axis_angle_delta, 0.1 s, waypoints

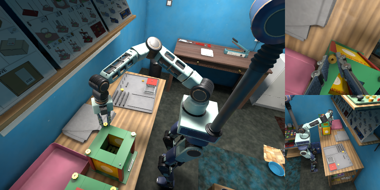R 504 262 238, 0 3 -100, -80 -59 -1, 22. Base. Camera 210 686 928, 16 -71 -68, -96 -28 7

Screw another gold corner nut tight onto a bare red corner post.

position: -0.1 0.1 0.0; rotation: -0.01 0.03 -1.00 41.5; gripper: 1.0
base: 0.0 0.0 0.0
